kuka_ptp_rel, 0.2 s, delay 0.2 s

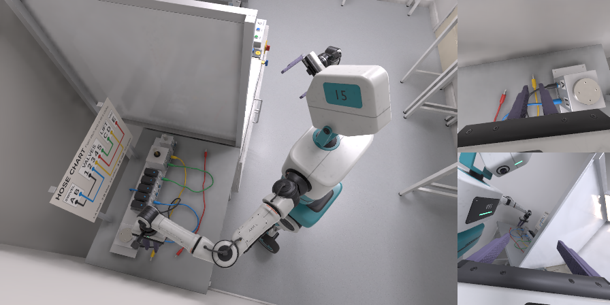R joints 29 31 25 123 -58 92 -43, 341 -172 353, 11 99 -7, 92 -8 39, 128. L joints 63 90 -62 75 -110 91 104, 327 732 76, -10 32 -94, 88 48 7, 28. Torso joints 390. Base. Camera 8 609 1243, 30 -33 -89, -72 -69 1

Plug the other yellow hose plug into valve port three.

L: PTP_REL {A1 -0.50, A2 0.28, A3 -0.40, A4 -3.52, A5 3.32, A6 -2.49, A7 -3.72}
L: GRIP(20.3)
